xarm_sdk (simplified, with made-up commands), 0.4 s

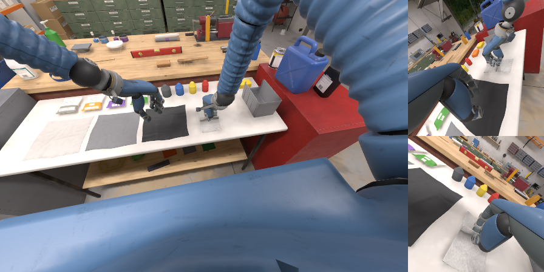R 687 -161 825, 1 0 -100, 100 2 1, 0, tips 28 68 194, 36 93 199, 7 91 197, -22 91 194. L 639 149 970, 1 0 -100, -71 71 -1, 43, tips 27 -41 198, 37 -109 200, 7 -109 200, -22 -110 194. Camera 93 -12 1474, 57 -11 -81, -19 -98 0
right.set_servo_cartesian([686.8, -161.0, 825.5, 179.3, 0.0, 91.0])
right.set_gripper_position(0)
right.move_thumb(28.0, 68.4, 194.0)
right.move_index(36.4, 93.0, 198.7)
right.move_middle(7.1, 90.6, 197.0)
right.move_ring(-21.9, 91.5, 193.5)
left.set_servo_cartesian([638.5, 149.1, 970.1, -179.7, 0.2, -135.1])
left.set_gripper_position(236)
left.move_thumb(26.6, -40.6, 198.0)
left.move_index(37.0, -109.1, 199.6)
left.move_middle(6.9, -109.1, 199.5)
left.move_ring(-22.1, -109.9, 193.7)

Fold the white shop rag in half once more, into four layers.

right.set_servo_cartesian([688.5, -161.3, 849.9, 179.4, 0.0, 91.0])
right.move_thumb(29.0, 80.8, 190.2)
right.move_index(36.4, 81.0, 194.7)
right.move_middle(7.1, 88.7, 197.0)
right.move_ring(-21.9, 89.5, 193.6)
left.set_servo_cartesian([638.7, 149.0, 970.1, -179.7, 0.2, -135.1])
left.set_gripper_position(234)
left.move_thumb(26.9, -40.7, 198.0)
left.move_index(37.0, -109.3, 199.5)
left.move_middle(6.9, -109.7, 199.5)
left.move_ring(-22.0, -110.3, 193.6)
